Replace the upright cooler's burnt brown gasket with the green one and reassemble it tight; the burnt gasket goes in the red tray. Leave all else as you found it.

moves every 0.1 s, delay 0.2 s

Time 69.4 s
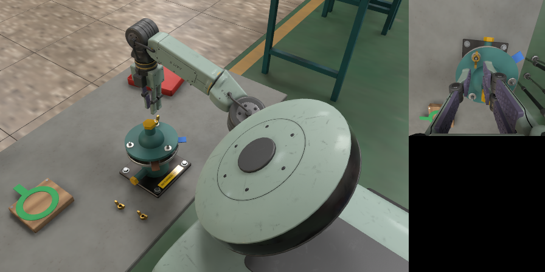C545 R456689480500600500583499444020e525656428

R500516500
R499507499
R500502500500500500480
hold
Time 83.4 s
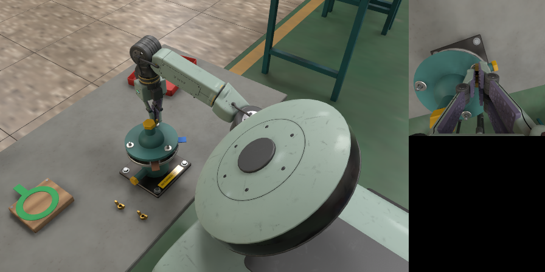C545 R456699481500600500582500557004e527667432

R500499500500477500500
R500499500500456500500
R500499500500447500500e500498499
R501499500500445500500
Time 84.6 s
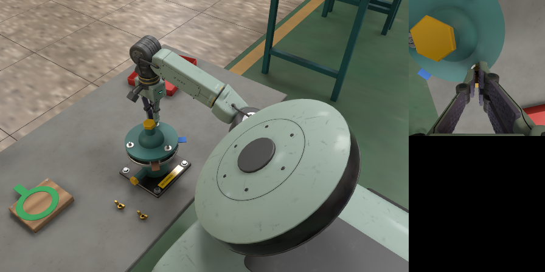C545 R456699480500600500414500551004e527668433

hold
hold
R500500500
hold
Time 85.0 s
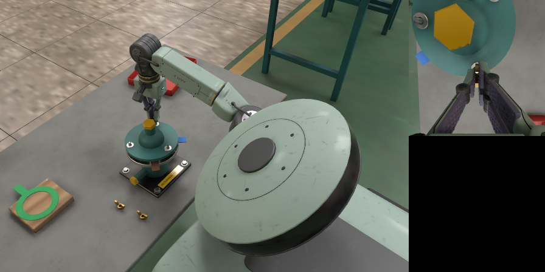C545 R456698481500600500409500542004e526667432

R500499500
R501492501
R503485503500499500500
R510491510500497500500
R517504517500494500500
R525522525500490500500
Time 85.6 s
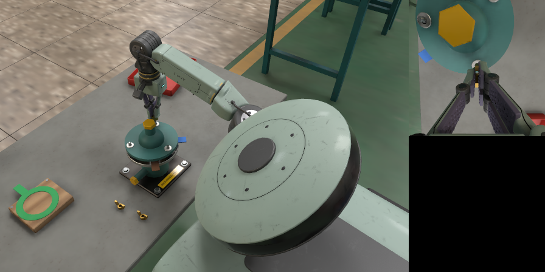C545 R458694482500600500409500541004e526665432

R530535529500487500500
R531542530500485500500
R529545529501483500500
R525551525501483500500
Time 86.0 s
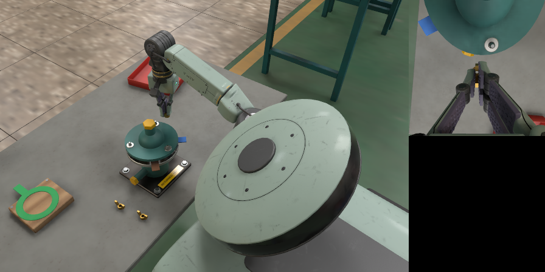C545 R469705493500600499403500526004e531674433

R519553518500485500500
R510546510501488499500
R504538503501492499500
R500527500500495500500
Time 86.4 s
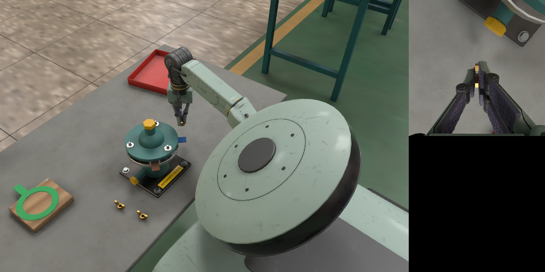C545 R479729502500600500400500501004e535685434

R500519500
R500512500500499500500
R500508500
R500504500
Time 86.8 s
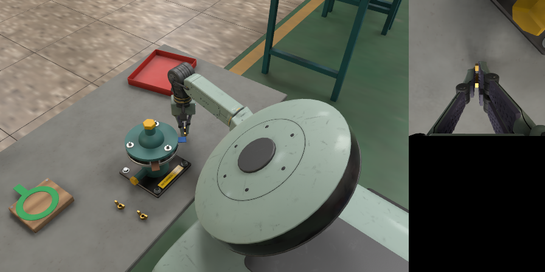C545 R479738502500600500400500496004e537690435

hold
hold
R500501500500500500514
hold
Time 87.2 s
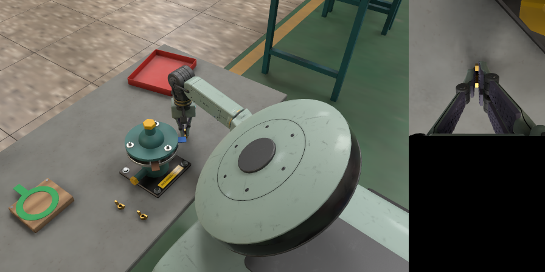C545 R479739502500600500400500495004e537690435

hold
hold
hold
hold
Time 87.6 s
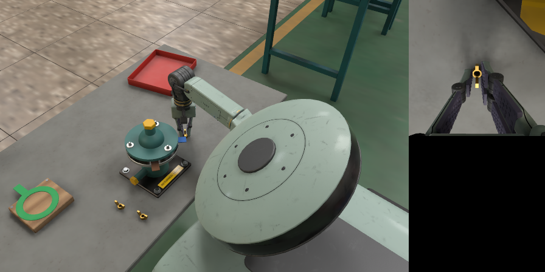C545 R479739502500600500400500495020e537690435

R500493500
R499480499
R497465496500499500534
R495452491500496500500
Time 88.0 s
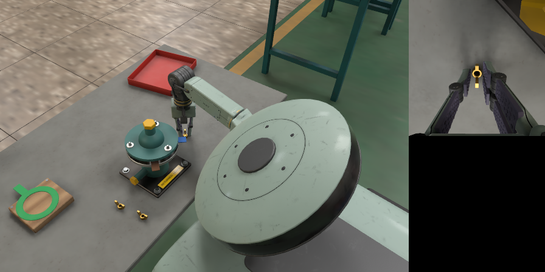C545 R479737502500600500400500495020e537688434

R491445486500493500500e495461493
R488442480500492500500e494458491
R486444476500492500500e493466492
R483448474499491500500
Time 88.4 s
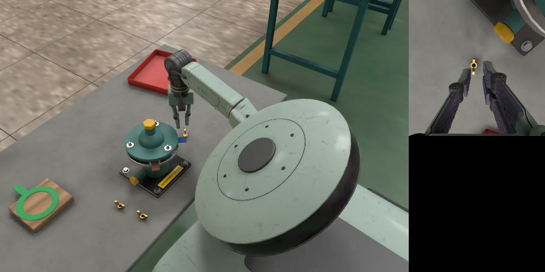C545 R476716498500600500401500488020e535674432

R481450471499490500500
R481455469500491500500
R483462471500492500500
R485473476499494500500
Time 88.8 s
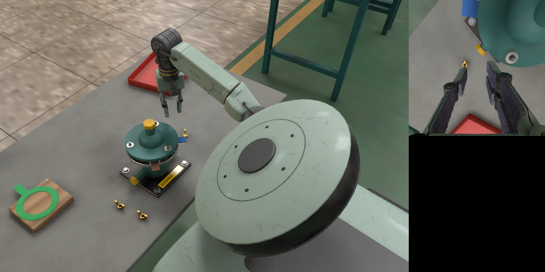C545 R469693486500600500403500475040e531663429

R484483474499495500500
R478487466499495500500
R478497465499495500500
R483513472500496500500
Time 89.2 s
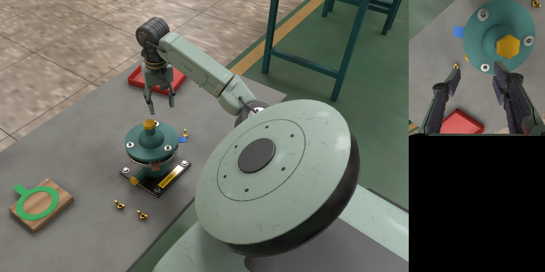C545 R460682471500600500406500465054e529658427

R490524484
R496525494
R499519499
R501510501
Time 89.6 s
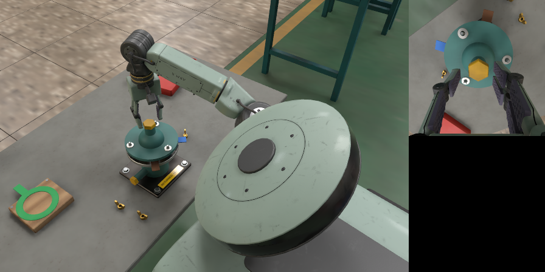C545 R454688463500600501408501461054e531661428

R501503501499500500460
R500501500499500500460
R500500500500500500460
R500500500500500500460
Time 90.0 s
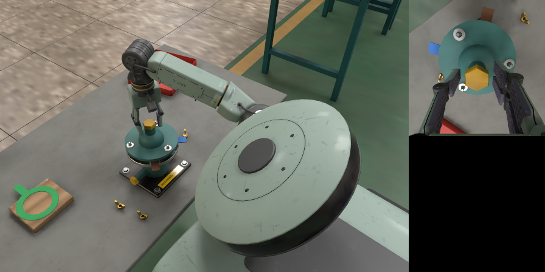C545 R454692463500600500408500461047e531662428

R500500500500500500461
hold
hold
hold
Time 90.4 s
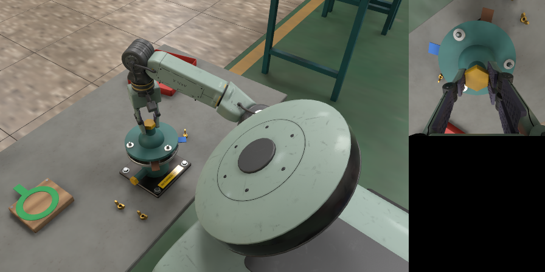C545 R454692463500600500408500461034e531662428

hold
hold
R500491500
R500482500e496488496
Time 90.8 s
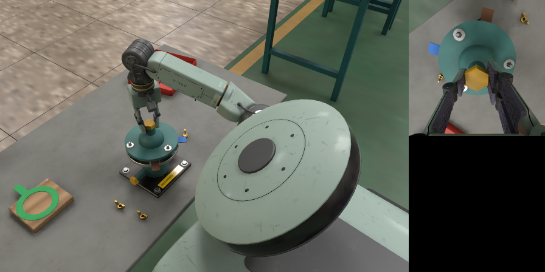C545 R454692463500600500408500461034e531662428

R500475499
R499472497
R497473493
R493475487
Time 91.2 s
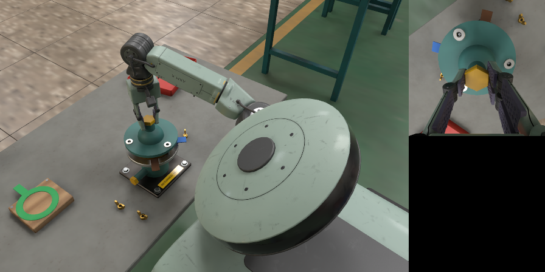C545 R454685463500600499408500461034e529657427

R489483476
R484492466
R481502460
R480508457e498496497
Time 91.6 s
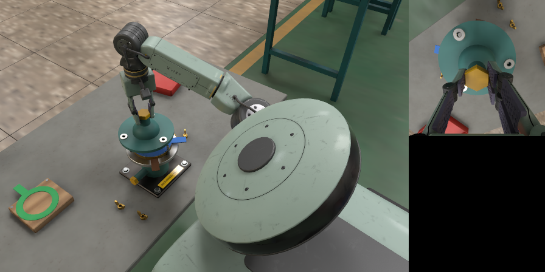C545 R449677453500600500408500461034e527653425

R479511456e496496498
R479513457
R480517459e488509509
R482521461e487514512
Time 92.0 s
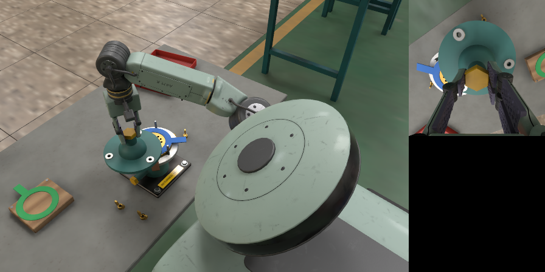C545 R440683434500600500408500461034e524652425

R482525463e488508508
R483527464e486506506
R483529464e481516512
R483529465e478517513
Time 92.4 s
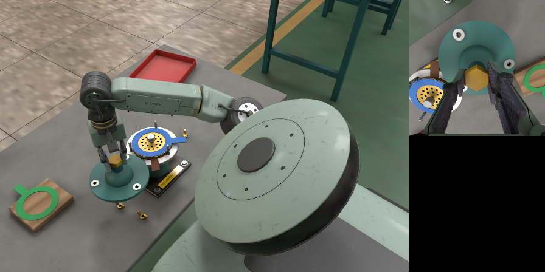C545 R433693420500600500408500462034e518656429

R483530464e477510508
R484529465e477506505
R484529466e471517509
R485529467e469519509
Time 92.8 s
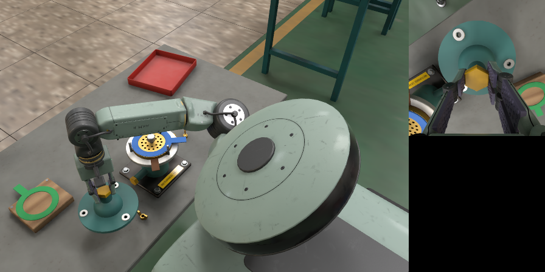C545 R425707404501600500408501462034e508661433

R487527473e474511504
R491523480
R494517487
R497512493
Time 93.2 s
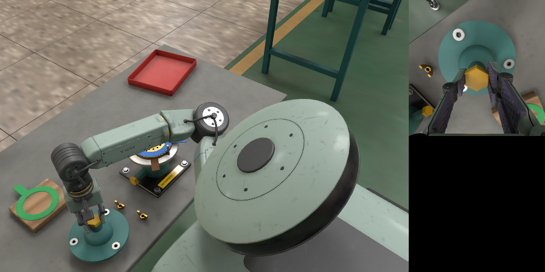C545 R419721392501600500408500461034e496667436

R499508498
R500505499
R500501499
hold
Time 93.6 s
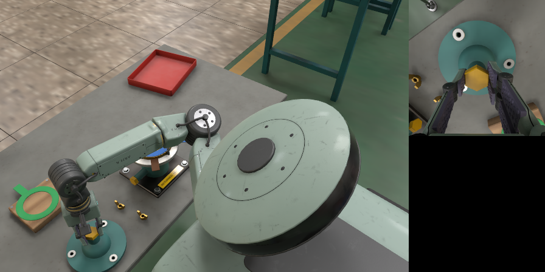C545 R418727389501600500408500461034e494669436

hold
R500501500500499501520
hold
R500501500500500500500
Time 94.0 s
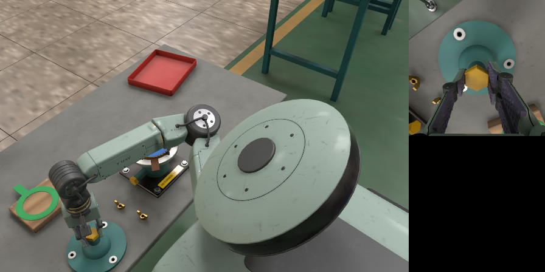C545 R418727389500600500408500461034e494669436

hold
hold
hold
R500498500
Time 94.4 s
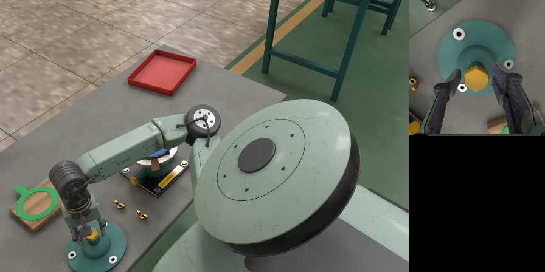C545 R418727389500600499408500461054e494669436

R500487500
R502475503
R508469516500503500500
R515470532500506500491
